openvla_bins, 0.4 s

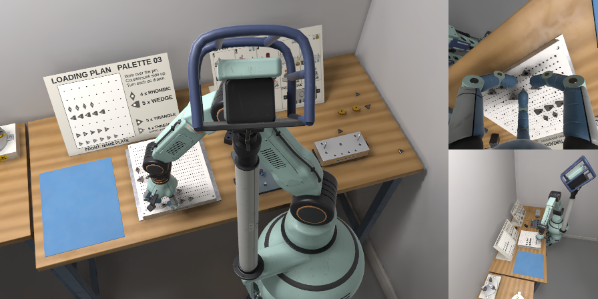R -192 166 1525, -1 56 83, -69 -60 40, 25, tips 0 -20 133, 18 10 133, -18 10 132. Base. Camera 1409, -1 -56 -83

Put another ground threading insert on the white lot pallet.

194 81 141 128 132 134 46 128 127 128 128 128 128 128 128 128 128 128 128
